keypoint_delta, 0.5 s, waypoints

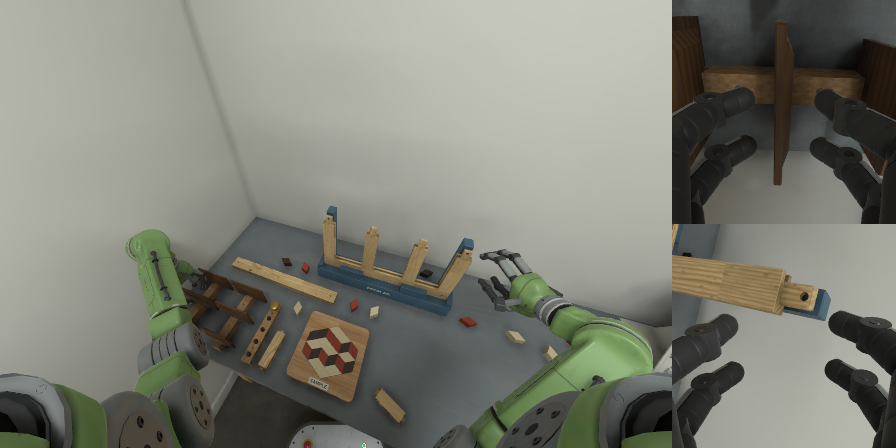R 401 509 342, -12 44 89, -14 -89 43, 58, tips 18 -37 146, 18 37 146, -18 37 147, -18 -37 146. L -490 723 393, 1 100 2, -34 2 -94, 38, tips 19 27 147, 18 -27 147, -18 -27 147, -18 27 146. Base. Head 0 45. Camera 829, 0 71 71, 100 0 0

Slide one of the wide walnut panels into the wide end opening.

R500500500501504498499496502t500500500i500500500m500500500r500499500 L501544501497499496501499504t500500500i500499500m500500500r500500500 B500500500
